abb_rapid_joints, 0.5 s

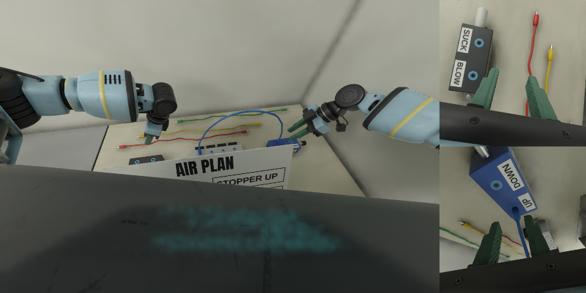R joints 88 51 -92 83 114 -64 -67, 504 -251 111, -1 52 -85, -100 0 2, 33. L joints 101 41 -111 103 75 -102 -14, 426 321 118, -7 54 -84, 98 21 5, 40. Torso joints 510. Base. Head 6 55. Camera 94 7 573, 56 6 -82, 10 -100 0
T_ROB_R: MoveAbsJ [87.7,51.5,-91.7,83.1,113.6,-64.3,-66.9], vmax, fine, tool0;
T_ROB_R: g_MoveTo 33.1;
T_ROB_L: MoveAbsJ [100.8,41.3,-110.6,103.0,75.3,-101.6,-14.4], vmax, fine, tool0;
T_ROB_L: g_MoveTo 40.1;
Set_torso [509.6];
Set_base [0.0,0.0,0.0];
Set_head [5.6,55.4];

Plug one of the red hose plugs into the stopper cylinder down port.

T_ROB_R: MoveAbsJ [94.6,32.7,-97.3,63.6,109.5,-82.9,-72.7], vmax, fine, tool0;
T_ROB_R: g_MoveTo 44.7;
